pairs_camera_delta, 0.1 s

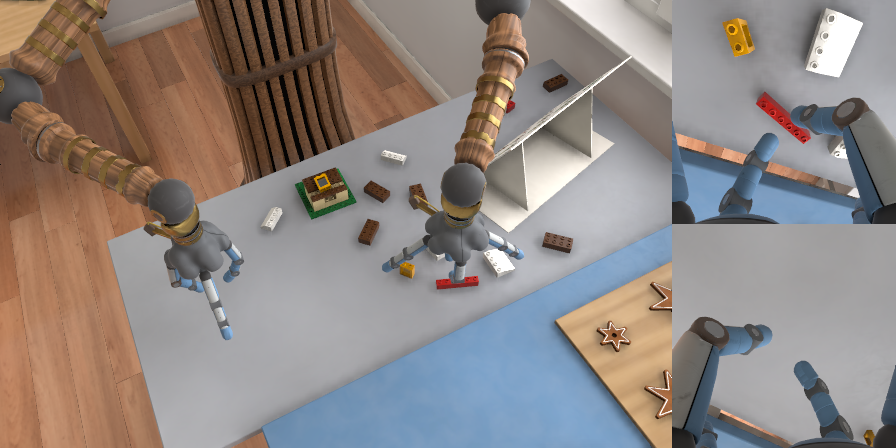R -268 125 1274, 10 59 80, 93 -33 13, 41, tips 0 -31 179, 146 0 158, 0 30 178, -146 0 158. L 259 91 1300, 9 58 81, -6 -81 58, 26, tips 0 23 178, 145 0 159, 0 -22 178, -146 0 158. Base. Camera 1197, -9 -58 -81

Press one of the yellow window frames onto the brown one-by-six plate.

R: position x=+0 y=+0 z=+0 index index_x=+0 index_y=+0 index_z=+0 middle middle_x=+0 middle_y=+0 middle_z=+0 ring ring_x=+0 ring_y=+0 ring_z=+0 | L: position x=+14 y=+17 z=+2 rotation rx=-0.8 ry=+0.7 rz=-0.1 grip=+2 thumb thumb_x=+0 thumb_y=+1 thumb_z=+0 index index_x=+2 index_y=+0 index_z=-1 middle middle_x=+0 middle_y=-2 middle_z=+1 ring ring_x=+0 ring_y=+0 ring_z=+0 | base forward=+0 left=+0 turn_left=+0.0
